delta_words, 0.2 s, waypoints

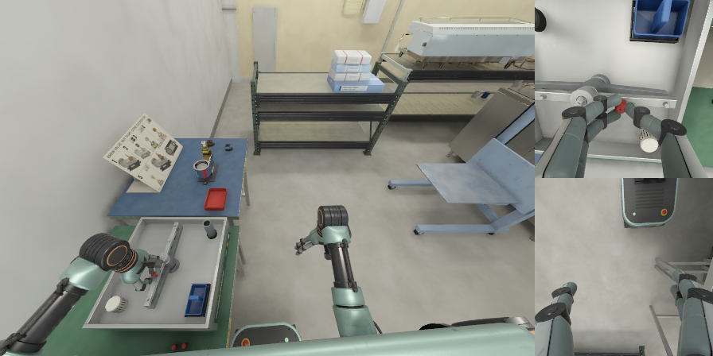R 191 707 278, 0 100 0, -100 0 -7, 126, tips 0 -75 146, 12 74 147, -12 74 147. L -386 673 174, 0 100 3, 0 3 -100, 4, tips 0 10 144, 12 -11 146, -12 -11 146. Base. Camera 1661, 0 74 68, 100 0 0

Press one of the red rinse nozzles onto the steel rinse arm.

R right 0 L down 3 near 1 close 4t500485492i500511495m500512495 B500500500
